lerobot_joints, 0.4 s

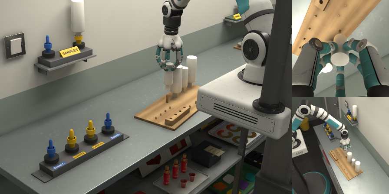R joints 19 32 106 0 42 -10, 555 -167 188, 0 0 -100, 99 -15 0, 31, tips 0 -23 146, 21 -7 146, 14 19 146, -15 20 146, -23 -8 146. Torso joints 820. Base. Camera -490 1265 865, 57 -70 -42, -76 -64 4
{"j1.pos": 18.6, "j2.pos": 32.0, "j3.pos": 106.0, "j4.pos": -0.3, "j5.pos": 41.8, "j6.pos": -9.7, "grip.pos": 20, "thumb_x.pos": 0.0, "thumb_y.pos": -22.7, "thumb_z.pos": 146.2, "index_x.pos": 21.3, "index_y.pos": -7.3, "index_z.pos": 146.4, "middle_x.pos": 13.5, "middle_y.pos": 19.2, "middle_z.pos": 145.9, "ring_x.pos": -14.6, "ring_y.pos": 20.1, "ring_z.pos": 146.1, "little_x.pos": -23.4, "little_y.pos": -8.1, "little_z.pos": 145.7, "t1.pos": 819.6, "forward.pos": 0.0, "left.pos": 0.0, "turn_left.pos": 0.0}

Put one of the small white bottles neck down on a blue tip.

{"j1.pos": 11.8, "j2.pos": 23.3, "j3.pos": 108.7, "j4.pos": 0.0, "j5.pos": 47.9, "j6.pos": -3.3, "grip.pos": 10, "thumb_x.pos": 0.0, "thumb_y.pos": -6.7, "thumb_z.pos": 138.3, "index_x.pos": -1.0, "index_y.pos": 0.3, "index_z.pos": 133.1, "middle_x.pos": 0.7, "middle_y.pos": 0.9, "middle_z.pos": 133.5, "ring_x.pos": -0.4, "ring_y.pos": 0.1, "ring_z.pos": 133.4, "little_x.pos": -4.0, "little_y.pos": -0.7, "little_z.pos": 134.7, "t1.pos": 819.5, "forward.pos": 0.0, "left.pos": 0.0, "turn_left.pos": 0.0}
